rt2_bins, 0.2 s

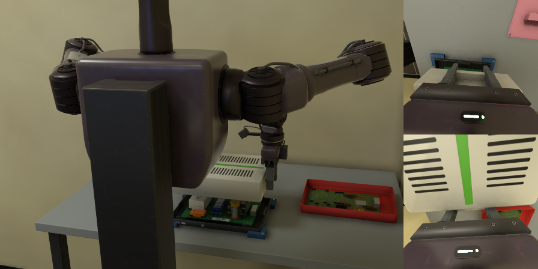R 406 -205 956, 0 -1 -100, 100 -1 0, 60. L 408 104 956, 0 1 -100, 100 0 0, 60. Base. Camera -855 -374 1503, 91 28 -30, 28 -96 -3

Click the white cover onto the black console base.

0 115 126 125 128 128 128 138 115 126 125 128 128 128 139 128 128 128
